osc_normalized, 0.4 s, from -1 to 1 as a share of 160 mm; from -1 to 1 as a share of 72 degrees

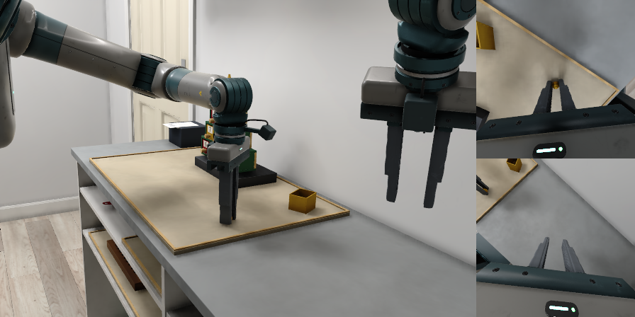R 562 -439 206, 31 22 -93, 58 -82 0, 34. L 525 -23 24, 0 0 -100, -77 -64 0, 18. Base. Camera 86 -796 395, 49 83 -26, 86 -50 3

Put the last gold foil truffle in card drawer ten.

[0.000, 0.000, 0.000, 0.000, 0.000, 0.000, 0.47, -0.002, 0.004, 0.051, 0.000, 0.000, 0.000, 0.76, 0.000, 0.000, 0.000]
